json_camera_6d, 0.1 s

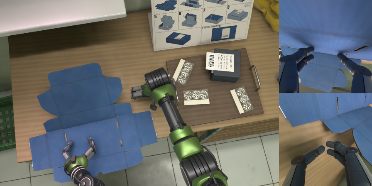R -10 9 1358, -58 21 79, -81 -10 -57, 3, tips 0 -10 142, 12 10 144, -12 10 144. L -239 202 1328, 0 -61 79, -99 12 9, 60, tips 0 40 145, 12 -37 147, -12 -38 147. Base. Camera 1354, 0 -27 -96
{"right": {"position": [-0.010, 0.009, 1.358], "rotation": [0.038, 0.973, -0.229, -0.814, -0.103, -0.572], "gripper": 0.003, "thumb": [0.000, -0.010, 0.142], "index": [0.012, 0.010, 0.144], "middle": [-0.012, 0.010, 0.144]}, "left": {"position": [-0.239, 0.202, 1.328], "rotation": [0.144, 0.786, 0.602, -0.990, 0.116, 0.085], "gripper": 0.060, "thumb": [0.000, 0.040, 0.145], "index": [0.012, -0.037, 0.147], "middle": [-0.012, -0.038, 0.147]}, "base": [0.000, 0.000, 0.000]}

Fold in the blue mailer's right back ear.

{"right": {"position": [-0.036, 0.032, 1.367], "rotation": [-0.020, 0.966, -0.256, -0.872, -0.143, -0.469], "gripper": 0.007, "thumb": [0.000, -0.014, 0.145], "index": [0.012, 0.013, 0.146], "middle": [-0.012, 0.013, 0.146]}, "left": {"position": [-0.239, 0.206, 1.338], "rotation": [0.144, 0.796, 0.588, -0.990, 0.119, 0.082], "gripper": 0.062, "thumb": [0.000, 0.039, 0.146], "index": [0.012, -0.042, 0.148], "middle": [-0.012, -0.038, 0.146]}, "base": [0.000, 0.000, 0.000]}
